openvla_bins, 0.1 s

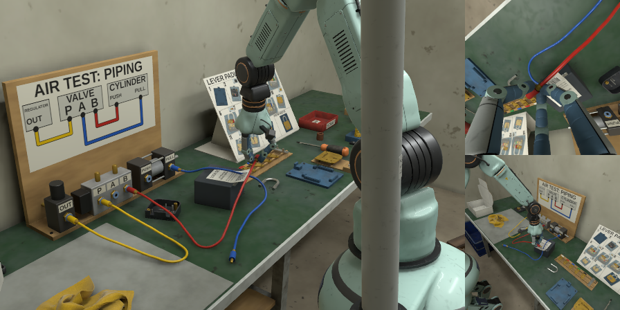R 53 7 1316, 0 85 52, -100 -4 5, 5, tips 0 -23 145, 4 0 147, -5 1 149. Base. Camera 676, 2 -92 -40

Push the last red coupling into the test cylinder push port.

110 125 122 129 108 120 68 128 128 128 128 128 128 128 128 128 128 128 128
